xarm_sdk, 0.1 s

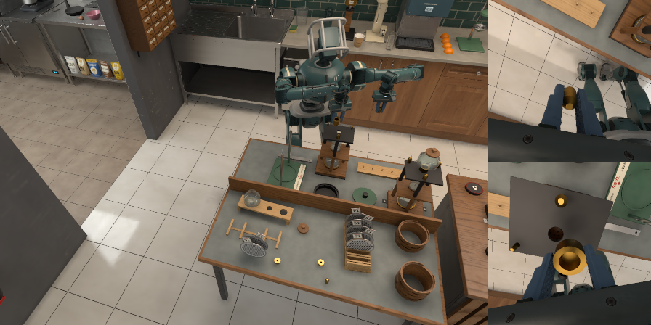R 391 -4 374, 0 0 -100, 5 -100 0, 39. L 308 274 342, 1 0 -100, -19 -98 0, 17. Base. Camera 1683 -586 1480, -69 3 -73, 10 99 -5
right.set_servo_cartesian([390.6, -4.2, 373.6, 179.7, 0.0, 3.1])
right.set_gripper_position(305)
left.set_servo_cartesian([308.2, 274.5, 342.0, 180.0, -0.7, -10.9])
left.set_gripper_position(128)
base.move(0.0, 0.0, 0.0)

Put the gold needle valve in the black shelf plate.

right.set_servo_cartesian([399.4, 15.6, 370.6, 180.2, -0.4, 6.9])
right.set_gripper_position(191)
left.set_servo_cartesian([308.0, 274.0, 342.6, 180.0, -0.7, -10.9])
left.set_gripper_position(0)
